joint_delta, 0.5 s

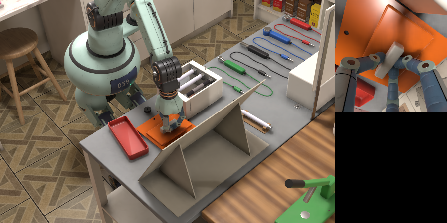R joints 16 27 93 3 51 -17, 485 -143 35, -3 -1 -100, 100 -1 -3, 11, tips 0 -19 146, 6 9 142, -7 9 142. Torso joints 144. Base. Camera 1427 -917 1218, -57 47 -67, 68 73 -7

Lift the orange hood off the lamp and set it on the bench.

R500503502500495500501t500498500i502501500m498501500 B500500500
